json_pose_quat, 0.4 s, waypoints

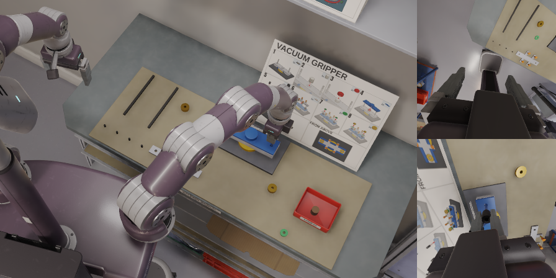R 495 -449 125, -1 -1 -100, -97 25 0, 19. L 396 142 370, 0 0 -100, 0 -100 0, 94. Base. Camera -349 -407 1627, 46 9 -88, 25 -97 3
{"right": {"position": [0.495, -0.449, 0.125], "rotation": [0.004, 0.611, -0.791, 0.000], "gripper": 0.019}, "left": {"position": [0.396, 0.142, 0.370], "rotation": [0.002, 1.000, 0.000, 0.002], "gripper": 0.094}, "base": [0.000, 0.000, 0.000]}

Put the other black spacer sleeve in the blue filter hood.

{"right": {"position": [0.495, -0.450, 0.086], "gripper": 0.015}}
